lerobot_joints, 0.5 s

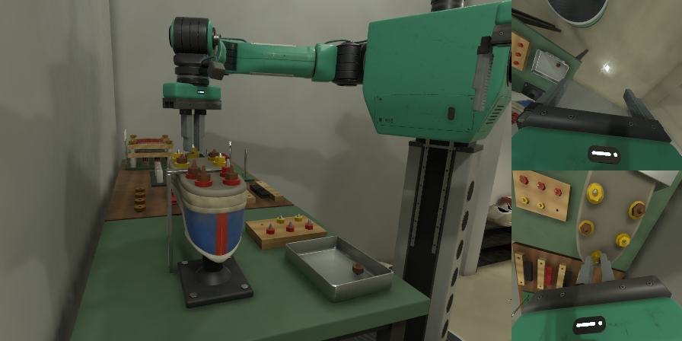R joints 92 44 -93 92 -89 88 -46, 641 -256 193, 1 0 -100, 100 7 1, 15. L joints 114 57 -102 122 105 -90 63, 473 252 295, -1 0 -100, 0 100 0, 110. Torso joints 648. Camera 1001 299 286, -68 -70 -21, -72 69 4
{"right_j1.pos": 91.8, "right_j2.pos": 44.4, "right_j3.pos": -93.1, "right_j4.pos": 91.9, "right_j5.pos": -89.2, "right_j6.pos": 87.6, "right_j7.pos": -46.4, "right_grip.pos": 14, "left_j1.pos": 114.2, "left_j2.pos": 56.7, "left_j3.pos": -102.4, "left_j4.pos": 121.6, "left_j5.pos": 105.4, "left_j6.pos": -90.1, "left_j7.pos": 63.4, "left_grip.pos": 100, "t1.pos": 647.7}

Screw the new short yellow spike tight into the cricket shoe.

{"right_j1.pos": 92.6, "right_j2.pos": 44.5, "right_j3.pos": -93.9, "right_j4.pos": 92.0, "right_j5.pos": -88.5, "right_j6.pos": 87.5, "right_j7.pos": 22.6, "right_grip.pos": 0, "left_j1.pos": 114.4, "left_j2.pos": 56.7, "left_j3.pos": -102.3, "left_j4.pos": 121.6, "left_j5.pos": 105.7, "left_j6.pos": -90.4, "left_j7.pos": 63.4, "left_grip.pos": 100, "t1.pos": 645.2}
